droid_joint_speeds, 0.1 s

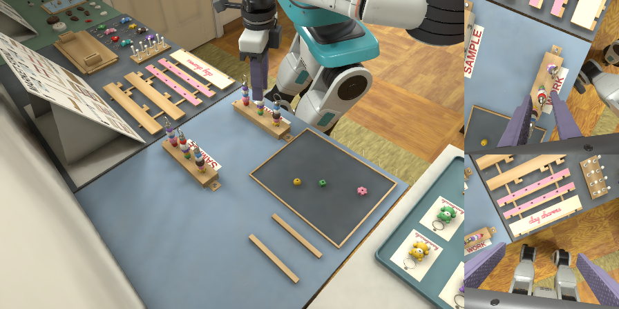R joints 105 0 -78 88 104 -102 90, 367 69 262, 0 0 -100, 0 -100 0, 128. L joints 26 87 -27 137 88 -91 19, 290 340 102, 0 0 -100, -48 -87 0, 34. Torso joints 345. Base. Camera 423 913 565, -5 -64 -77, -98 18 -8

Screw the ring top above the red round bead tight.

[0.00, 0.00, 0.00, 0.01, 0.00, 0.00, 0.01, 0.00, -0.02, 0.01, 0.01, 0.01, 0.00, 0.02, 1.93, 0.74, 0.000, 0.000, 0.000, 0.00]
